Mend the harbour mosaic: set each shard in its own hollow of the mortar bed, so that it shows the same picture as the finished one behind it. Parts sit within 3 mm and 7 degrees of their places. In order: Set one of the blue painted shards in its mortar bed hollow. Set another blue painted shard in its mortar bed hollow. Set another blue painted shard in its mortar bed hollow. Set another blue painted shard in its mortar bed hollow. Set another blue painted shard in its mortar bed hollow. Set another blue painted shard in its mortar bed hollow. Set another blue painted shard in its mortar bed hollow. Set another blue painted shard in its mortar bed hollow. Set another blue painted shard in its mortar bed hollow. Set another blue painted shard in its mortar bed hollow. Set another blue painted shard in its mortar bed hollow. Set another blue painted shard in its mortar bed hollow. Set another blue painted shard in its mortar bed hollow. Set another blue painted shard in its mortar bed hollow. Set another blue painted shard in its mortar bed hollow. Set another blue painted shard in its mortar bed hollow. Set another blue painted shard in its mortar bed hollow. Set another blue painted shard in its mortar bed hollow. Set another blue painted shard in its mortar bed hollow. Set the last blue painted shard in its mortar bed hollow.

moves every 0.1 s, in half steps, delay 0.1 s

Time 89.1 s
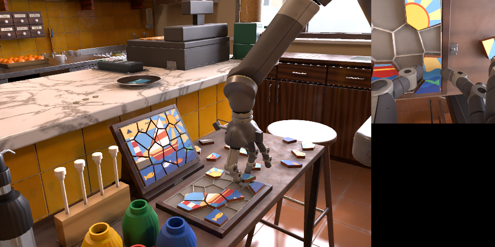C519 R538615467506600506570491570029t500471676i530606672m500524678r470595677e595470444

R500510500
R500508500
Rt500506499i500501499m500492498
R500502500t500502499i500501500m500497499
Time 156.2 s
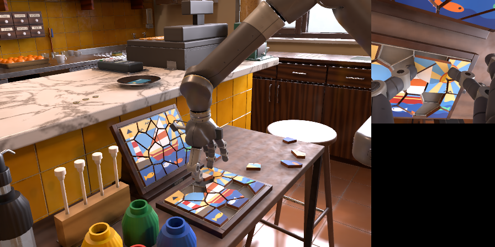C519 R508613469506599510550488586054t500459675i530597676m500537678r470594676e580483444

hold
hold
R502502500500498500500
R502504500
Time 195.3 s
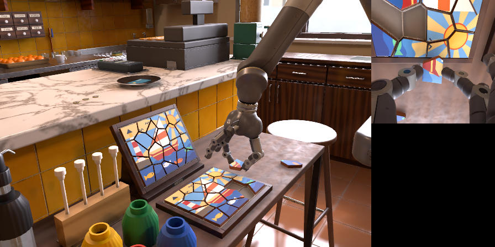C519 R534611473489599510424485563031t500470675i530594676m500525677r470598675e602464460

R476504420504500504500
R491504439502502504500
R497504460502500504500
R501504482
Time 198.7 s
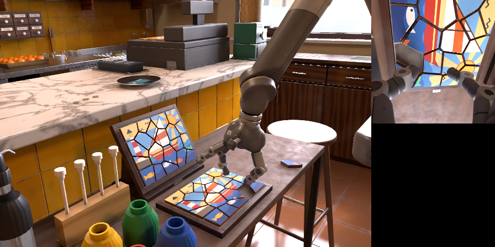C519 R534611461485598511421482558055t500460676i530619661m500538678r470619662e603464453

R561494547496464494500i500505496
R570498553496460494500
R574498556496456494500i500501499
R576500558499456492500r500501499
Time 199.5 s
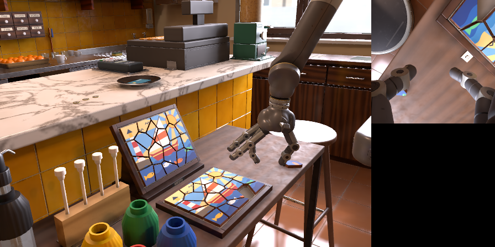C519 R568611485492600500400492496059t500458675i530623659m500540678r470624657e622457473

R585514565501448490500
R574514556503456490500
R555512542503468492500
R540512529502478494500
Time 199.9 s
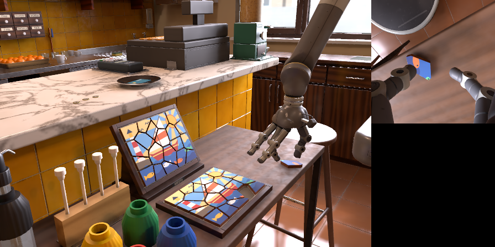C519 R583614496498600499406498465059t500458675i530623659m500540678r470624657e627457478

R523510518502486496500
R510506507
R502502502
hold
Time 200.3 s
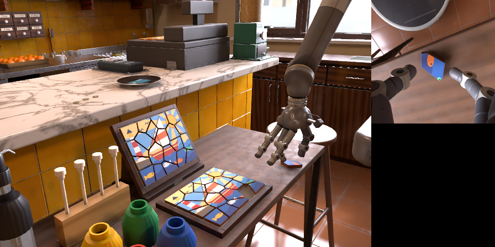C519 R587615499500600499410500457059t500458675i530623659m500540678r470624657e627457481

hold
R500504500
R500510500
R498516500500502500500
R498518500
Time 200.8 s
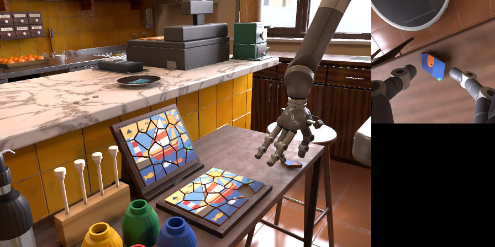C519 R587617499500600500409500458059t500458675i530623659m500540678r470624657e625458482

R500518502
R502516500t500504500m500497500
R500512500t500502500i500501499r500499501
R500508500t500505499i500498501m500492499r500494505
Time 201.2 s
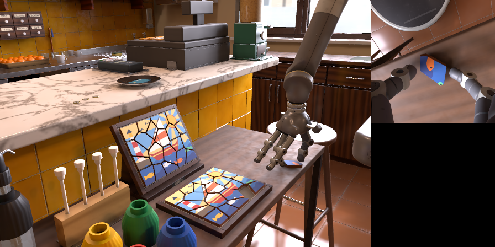C519 R587620499500600500409500458058t500458675i530623659m500540678r470624657e622460484

Rt500500501i500502498m500500501r500501500
Rt500503500i500502498m500496500r500499501
Rt500506499i500500499m500493499r500493505
Rt500507499i500495504m500492499r500492506
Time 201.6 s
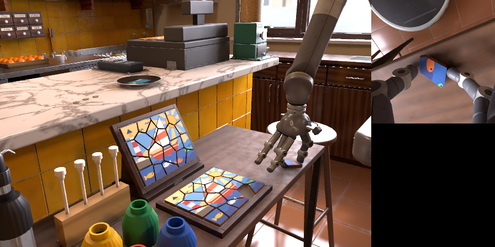C519 R587621499500600500409500459051t500460676i530620661m500535677r470623658e621460485

Rt500507499i500493505r500492506
Rt500507499i500495504m500495499r500492505
Ri500497502m500494499r500492505
Ri500499500r500492505
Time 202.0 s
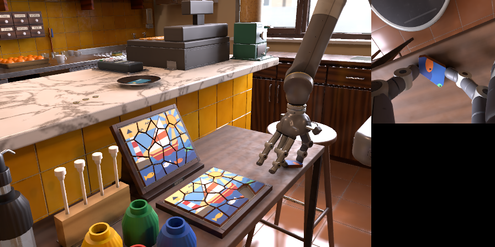C519 R587621499500600500409500459044t500463675i530609669m500531677r470613666e621460485

Rr500492505
Ri500501499r500493504
R498496500r500492504
R498484500r500493504
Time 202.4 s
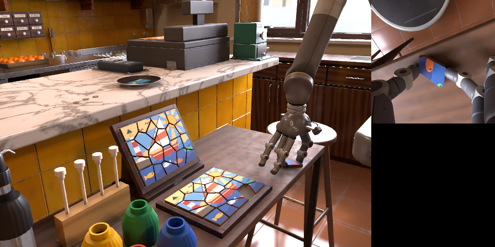C519 R587621499500600500409500458044t500464675i530603673m500531677r470604671e621460485

R500472500
R500466498500502500500m500492498r500495503
R490466493500506500500
R477468486500512502500
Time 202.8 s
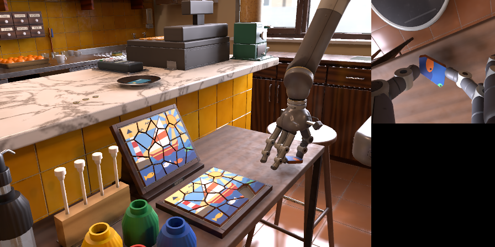C519 R587615499500600500409500460044t500464675i530603674m500532677r470596676e627457480

R460474475500522502500
R443484462498532502500
R424492448498542504500
R409498435500550504500
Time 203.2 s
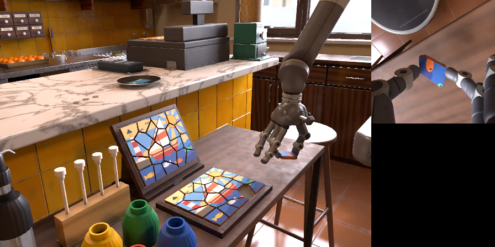C519 R578610494499600500403499474044t500464675i530603674m500532677r470594676e627456476

R406500423500554504500
R406502417500558506500
R412502413500558506500
R421504410500556506500
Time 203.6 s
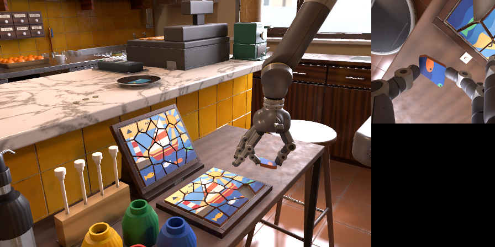C519 R558610478496600501401496515044t500464675i530603674m500532677r470594676e615459470

R429506410500552506500
R444506418502546504500
R459506431502538504500
R474506446500528504500
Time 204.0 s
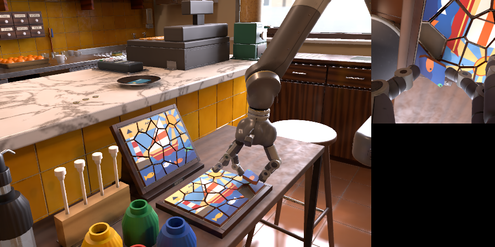C519 R541612457494600505417493555044t500464675i530603674m500532677r470594677e603464457

R485506465500518504500
R493504481500508502500
hold
hold
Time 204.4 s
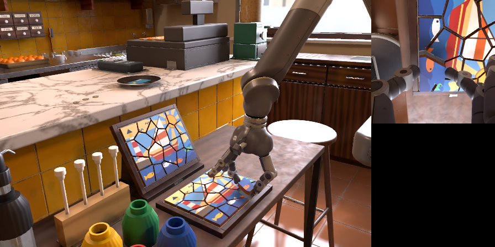C519 R538613450493600506424491564044t500464675i530603674m500532677r470594677e601465453

hold
R500500500
hold
R502502500
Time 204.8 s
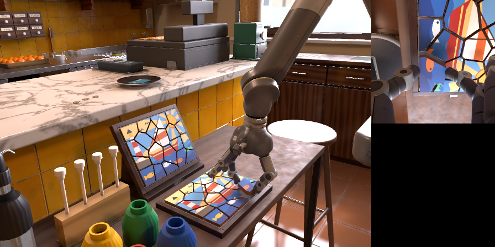C519 R538613450493600506424491564044t500464675i530603674m500532677r470594677e601465453

R502506500500502500500
R502508498
R500508498
R500508500
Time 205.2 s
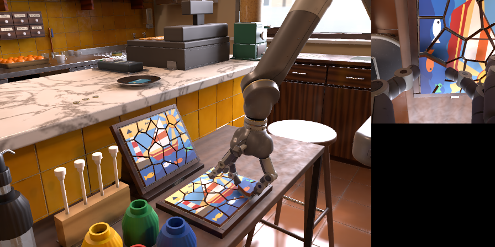C519 R538614450493600506424491565044t500464675i530603674m500532677r470594677e601465453

R500506500
R502504500
R502502500t500503500i500503498m500495499
Rt500501500i500501500m500499500
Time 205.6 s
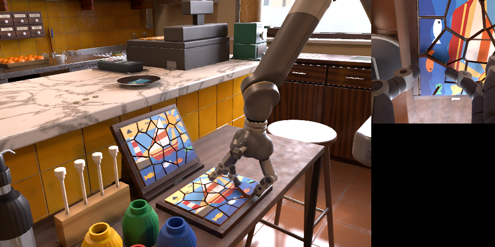C519 R538616450493600506424491565044t500464675i530603674m500532677r470594677e600466453

Rt500499500m500501500
R500500500t500498500m500503500
Rt500496500m500504500
Rt500497500i500505497m500505500r500507497
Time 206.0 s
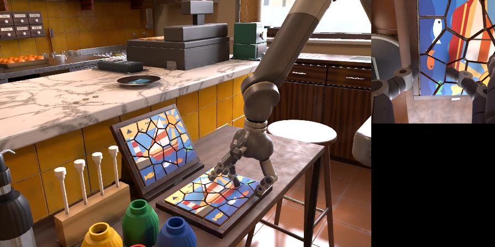C519 R538616450493600506424491565047t500463675i530603673m500534678r470594677e599466453

Rt500497500i500513491r500517491
Ri500515489r500523486
Ri500510493r500520486
Rm500501500r500513490
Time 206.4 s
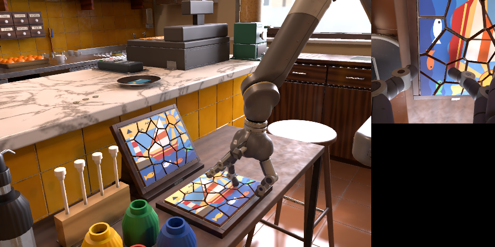C519 R538616450493600506424491565054t500460675i530613667m500538678r470613666e599466453

Ri500505496r500508493
Ri500507494
Ri500507494r500503498
R500482500
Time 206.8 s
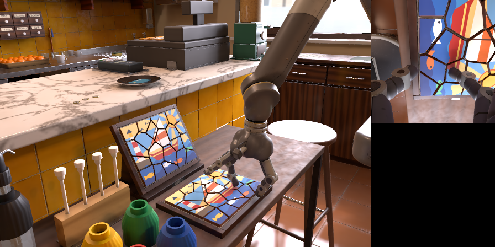C519 R538616450493600506424491565055t500460675i530621660m500538678r470623658e599466453

R500438500
R500398500
R500380500
R490384499496500502500t500492500m500507500
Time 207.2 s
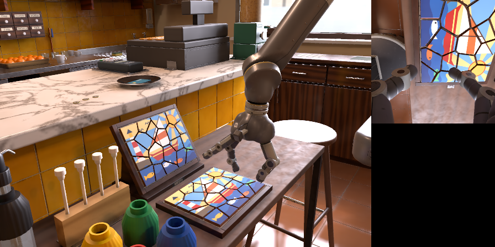C519 R538600450493600506424491565055t500460675i530624657m500538678r470624657e609461454

R474398494490498505500t500484500m500516500
R459422489481498509500t500477500m500523500
R437458485475498510500t500475500m500526500
R423486482471498514500t500471500m500527500
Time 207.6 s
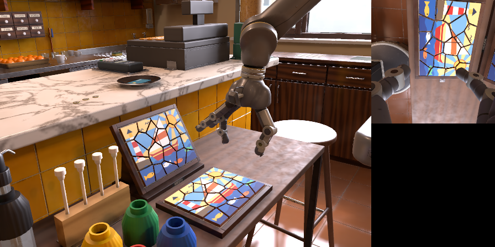C519 R531580448487599495424493565090t500443676i530625657m500556678r470624657e622456456

R417500480471500516500m500520500
R427500482473500516500
R441500485475500514500
R459500491481500511500t500496500
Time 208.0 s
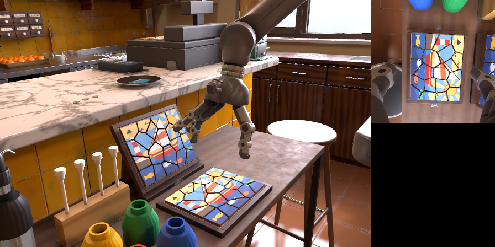C519 R513579443477594474424499565137t500420676i530625657m500580678r470624657e612460462

R478502496489500507500t500497500
Rt500498500
hold
hold
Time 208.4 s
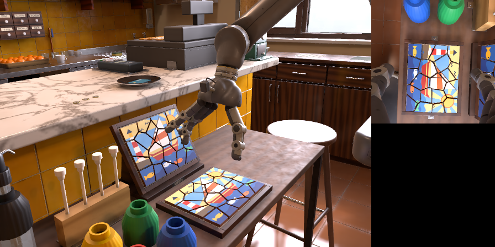C519 R511580442474592470424500565140t500417676i530625657m500580678r470624657e610460464

hold
hold
hold
hold
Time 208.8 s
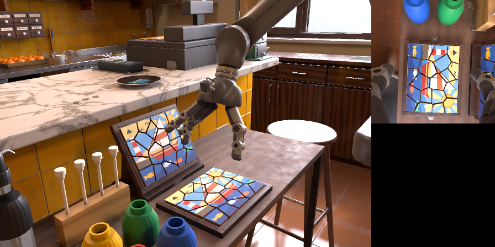C519 R511580442474591470424500565140t500417676i530625657m500580678r470624657e610460464

hold
hold
hold
hold
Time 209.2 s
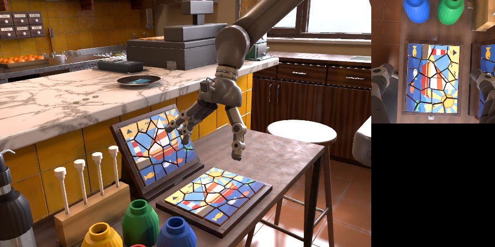C519 R511580442474591470424500565140t500417676i530625657m500580678r470624657e610460464

done
